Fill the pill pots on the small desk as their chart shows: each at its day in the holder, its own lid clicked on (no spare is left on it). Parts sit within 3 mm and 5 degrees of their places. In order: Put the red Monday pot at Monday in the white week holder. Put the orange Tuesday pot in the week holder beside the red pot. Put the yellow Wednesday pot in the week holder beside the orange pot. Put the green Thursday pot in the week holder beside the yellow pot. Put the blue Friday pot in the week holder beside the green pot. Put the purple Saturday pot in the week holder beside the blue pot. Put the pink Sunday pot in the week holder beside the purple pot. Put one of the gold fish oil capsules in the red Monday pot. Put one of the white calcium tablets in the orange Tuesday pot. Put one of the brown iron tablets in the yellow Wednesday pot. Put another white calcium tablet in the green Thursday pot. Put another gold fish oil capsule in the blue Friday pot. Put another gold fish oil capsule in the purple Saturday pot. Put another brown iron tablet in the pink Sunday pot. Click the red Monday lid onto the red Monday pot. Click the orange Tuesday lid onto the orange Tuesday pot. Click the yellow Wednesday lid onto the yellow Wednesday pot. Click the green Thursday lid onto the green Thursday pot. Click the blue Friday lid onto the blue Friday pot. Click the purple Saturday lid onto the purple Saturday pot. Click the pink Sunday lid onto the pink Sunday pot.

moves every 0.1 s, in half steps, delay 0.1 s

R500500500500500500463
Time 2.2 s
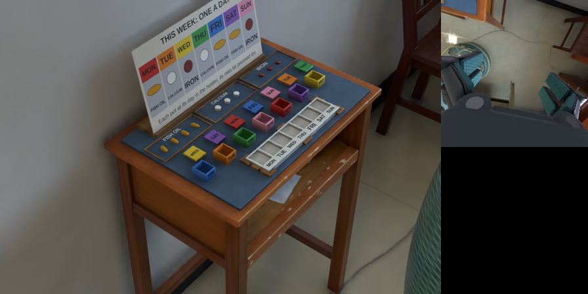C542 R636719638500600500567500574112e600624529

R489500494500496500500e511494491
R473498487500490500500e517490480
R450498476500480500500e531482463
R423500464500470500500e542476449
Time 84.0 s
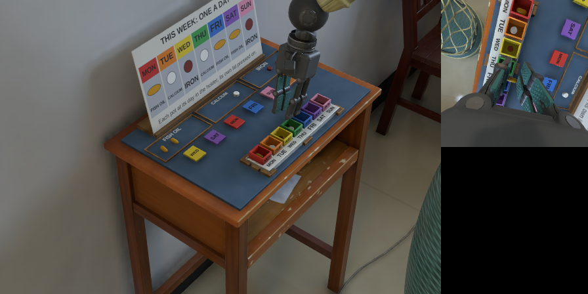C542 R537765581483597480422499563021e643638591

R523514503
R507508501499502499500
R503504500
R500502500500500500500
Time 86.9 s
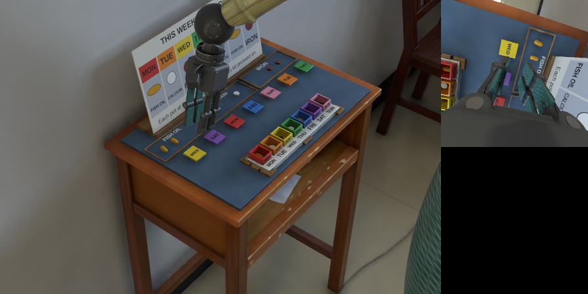C542 R478765569484597481425501566028e590651580

R436526488
R460524492500502503500
R480516497
hold
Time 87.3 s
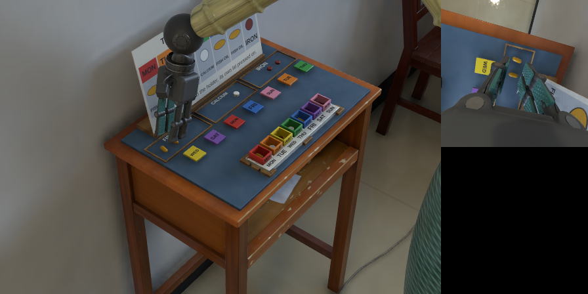C542 R466769567483597481426501567028e582656578

R500502500
hold
hold
hold
R500514500
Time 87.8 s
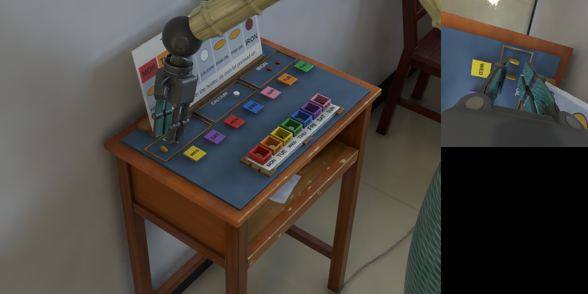C542 R465770567482597481426500567028e581656578

R501528499500498500497
R501526499
R500514500
hold
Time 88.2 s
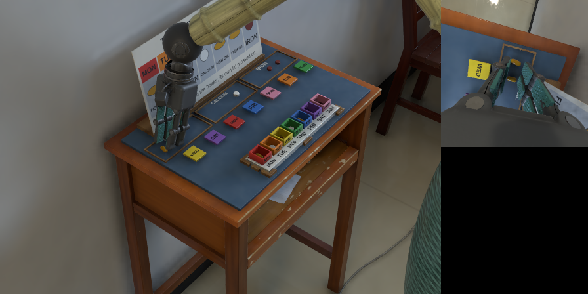C542 R466774567483597481425500566025e580658579

hold
R500500500500500500493
hold
hold
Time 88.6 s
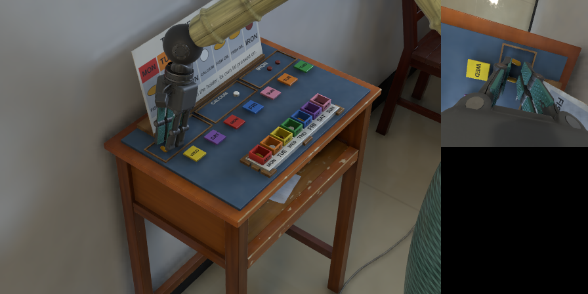C542 R466774567483597481425500566021e580658579

hold
R500486500500500500496
R503470500
R514456503
R530456507
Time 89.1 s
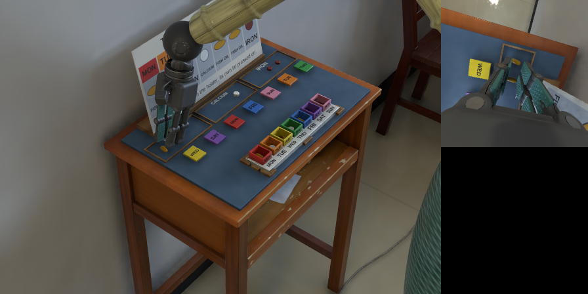C542 R466770567482597481425500566021e583655578

R559464517
R588472525499498499500
R602484528
R603494529
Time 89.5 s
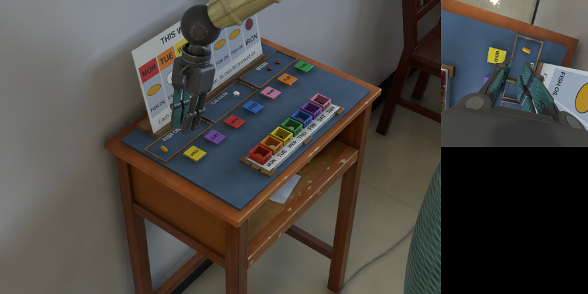C542 R481763571482596480425500566021e598647583

R603500529500498497500
R605500528
R606500529501498499500
R606500529
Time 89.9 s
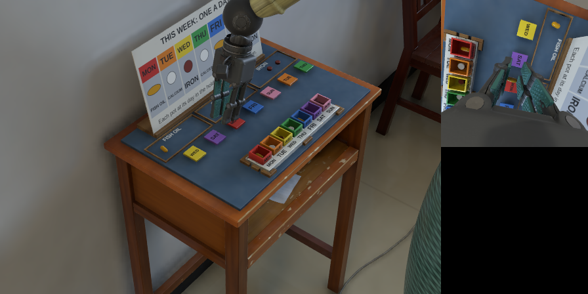C542 R503763577483597480424500565021e617642588

R605500528499498499500
R603500529499496499500
R605500531
R603502529
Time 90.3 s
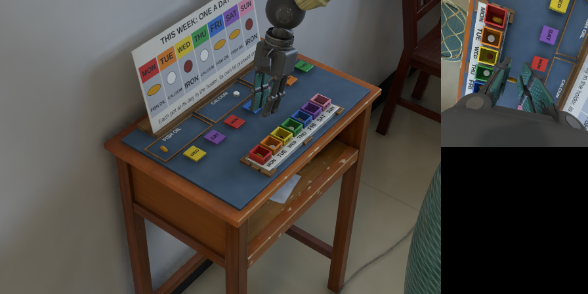C542 R526763584482596480423499564021e638639592

R591510525
R575518521500498497500
R548520514
R524516507
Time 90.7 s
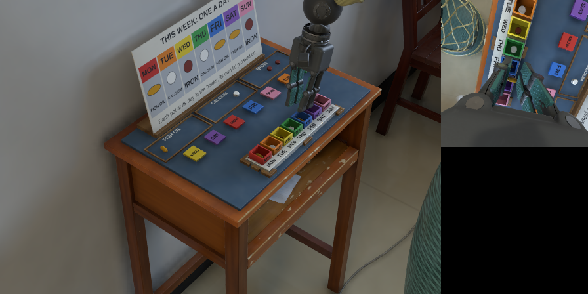C542 R544765589483596479423500563021e652640595

R506508503
R500504500
R500502500
hold
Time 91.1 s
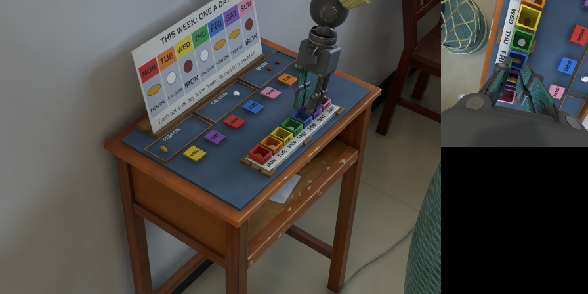C542 R546767589484597480422500563021e652640595

hold
R500500500500500500510
hold
hold
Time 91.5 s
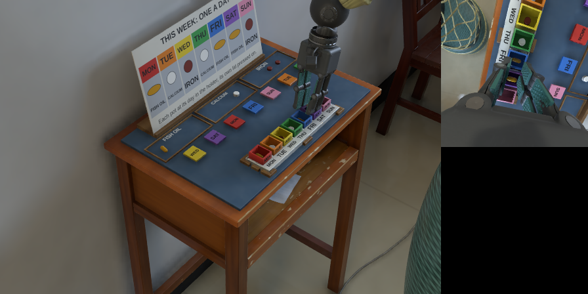C542 R546767589484597480422500563032e652640595

hold
R499498499
R499492499
R499486501500500500492
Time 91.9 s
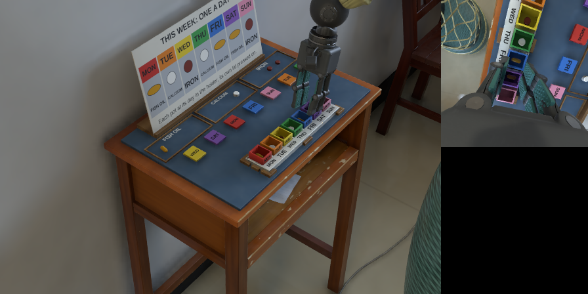C542 R546767589484597480422500563031e652640595

R494486514
R486492531
R473496555
R465498575e482530535
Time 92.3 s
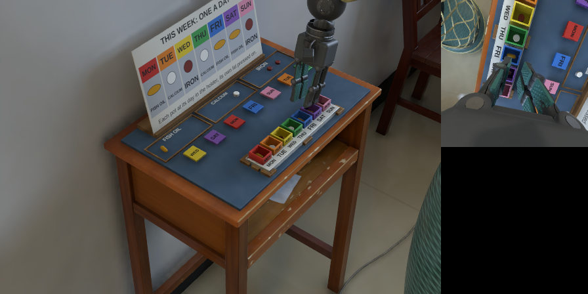C542 R543764596484597480422500563023e652642597

R461500585e479536538
R459502587
R459500587
R459498587
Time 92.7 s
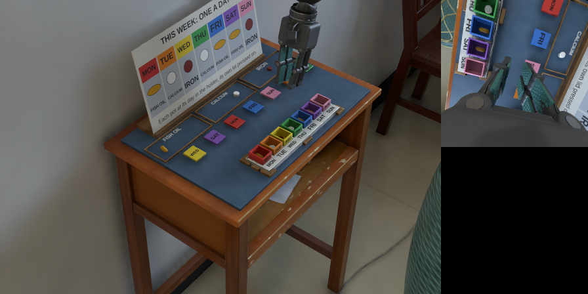C542 R534764615484596479422501563023e646650605

R459500587
R462504584
R465516572
R472526557
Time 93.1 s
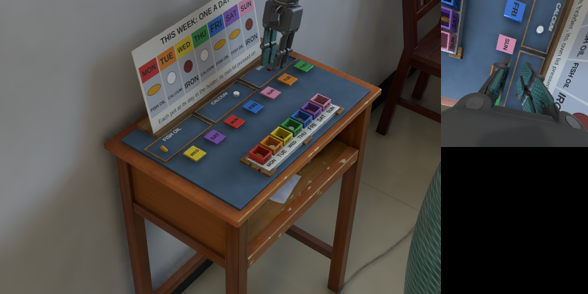C542 R526766633484596479422501563023e639658611

R483524534
R493516516
R499506504
hold
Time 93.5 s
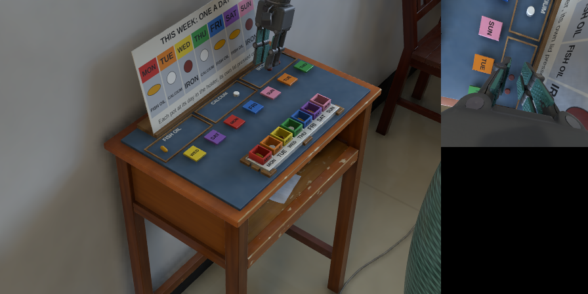C542 R524770638484597479422501563023e635661613

hold
hold
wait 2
R500514500
R500528500
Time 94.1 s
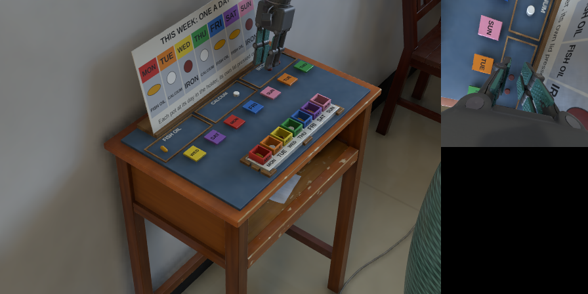C542 R524770638484597480423500563023e635661613

R500526500
R501516499
hold
hold
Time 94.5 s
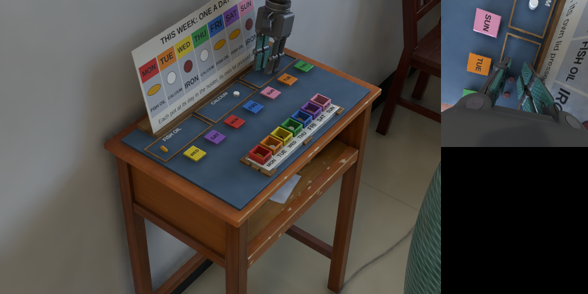C542 R524774638484597480422500563024e634663614

R500502500500500500500
R500502500500500500486
hold
hold
